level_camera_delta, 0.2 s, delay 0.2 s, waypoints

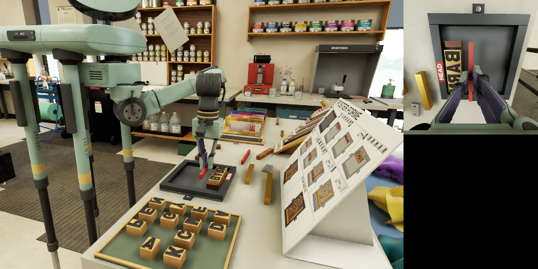R 21 317 725, 0 100 0, -95 0 31, 8. Base. Camera 365, 0 29 96, 100 -2 0

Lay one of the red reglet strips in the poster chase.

R500522500500500500499 B500500500
